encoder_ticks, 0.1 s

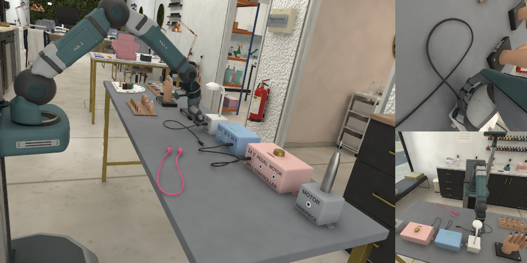R joints -2 36 91 27 -84, 682 -15 29, 31 -59 -74, 32 80 -50, 0, tips 18 38 105, 21 53 108, 7 45 62. Torso joints 492. Base. Camera 25 -990 396, 52 79 -32, 85 -50 14
2030,2456,3080,2357,1092,0,18,38,105,21,53,108,7,45,62,492,0,0,2048

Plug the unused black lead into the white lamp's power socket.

2030,2455,3078,2352,1093,0,19,48,101,21,42,102,7,46,62,492,0,0,2048
